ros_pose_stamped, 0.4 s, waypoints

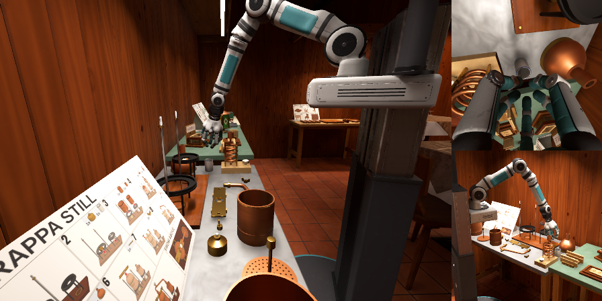R 636 -144 167, 28 -16 -95, 74 -60 31, 27, tips 0 -25 145, 19 -6 145, 12 16 144, -12 16 144, -19 -6 145. Base. Camera 189 844 425, 33 -91 -26, -94 -34 -2
pose: {position: {x: 0.6363, y: -0.1443, z: 0.1674}, orientation: {x: 0.888, y: 0.430, z: 0.091, w: 0.133}}
gripper: {position: 0.0268}
thumb: {thumb_x: 0.0000, thumb_y: -0.0250, thumb_z: 0.1450}
index: {index_x: 0.0190, index_y: -0.0062, index_z: 0.1445}
middle: {middle_x: 0.0115, middle_y: 0.0159, middle_z: 0.1444}
ring: {ring_x: -0.0115, ring_y: 0.0159, ring_z: 0.1444}
little: {little_x: -0.0190, little_y: -0.0061, little_z: 0.1445}
base: {forward: 0.0000, left: 0.0000, turn_left: 0.000}

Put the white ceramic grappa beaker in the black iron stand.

pose: {position: {x: 0.6414, y: -0.1484, z: 0.1304}, orientation: {x: 0.931, y: 0.321, z: 0.058, w: 0.163}}
gripper: {position: 0.0328}
thumb: {thumb_x: 0.0000, thumb_y: -0.0245, thumb_z: 0.1473}
index: {index_x: 0.0239, index_y: -0.0076, index_z: 0.1470}
middle: {middle_x: 0.0144, middle_y: 0.0199, middle_z: 0.1469}
ring: {ring_x: -0.0145, ring_y: 0.0199, ring_z: 0.1469}
little: {little_x: -0.0239, little_y: -0.0074, little_z: 0.1470}
base: {forward: 0.0000, left: 0.0002, turn_left: 0.000}
